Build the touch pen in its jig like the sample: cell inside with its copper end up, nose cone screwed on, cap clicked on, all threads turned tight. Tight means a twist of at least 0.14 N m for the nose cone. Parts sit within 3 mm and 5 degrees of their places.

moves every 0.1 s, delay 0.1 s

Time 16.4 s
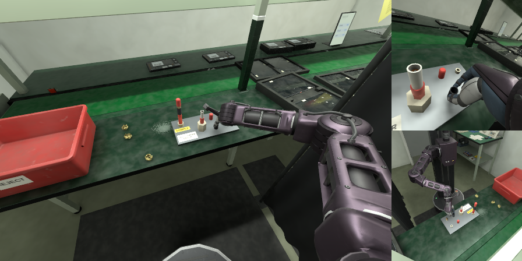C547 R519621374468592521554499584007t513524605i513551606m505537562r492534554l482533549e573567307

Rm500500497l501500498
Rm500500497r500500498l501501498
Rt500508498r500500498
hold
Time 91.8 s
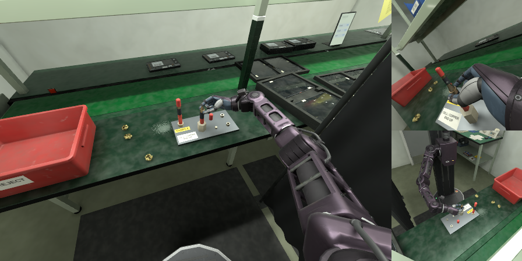C547 R503601373416535458456500590007t513526604i513554605m505537562r491534555l482533550e563585307

Rt500502500i500496500
Rt501506498i501494498
Rt502519493i503482493m500500498r500500498l500500498
Rt504530485i506472485m500500497
Rt504532483i506470484r500500498
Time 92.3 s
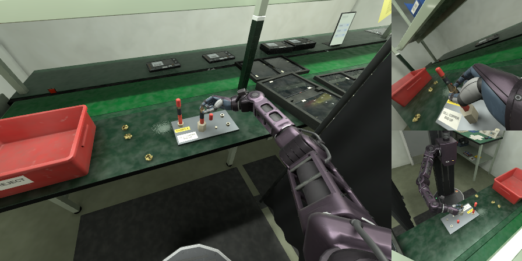C547 R503601373416535458456500590004t513528604i513552605m505537560r492534554l482533548e563585307

R499502501500501500500m500500497r500500498l501500498
R500502500500510499500t504531484r500500498
R501502497500520499500i506470484m500500497r500500498l500500498
R501502495500526500500r500500498l500500498
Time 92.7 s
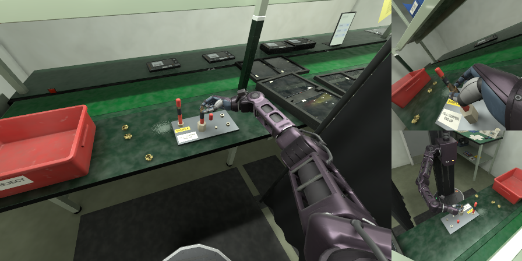C547 R503601373413535466464500593003t513528604i513552605m505537558r492534552l483533547e570587302

R500502496500526500500e541491475
R499501497500517501500i506469483m500500498r500500498l500501498e528487485
R498501499500507501500
Rt505528486i506467482m500500498r500501498
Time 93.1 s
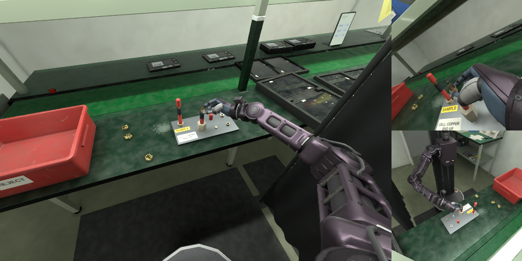C547 R503601372406535493492500600002t511530603i513554605m505537555r492534550l482534544e580584297

hold
hold
R498502501500505500500t506528486m500501499r500501498l500501499
R497503501500511499500
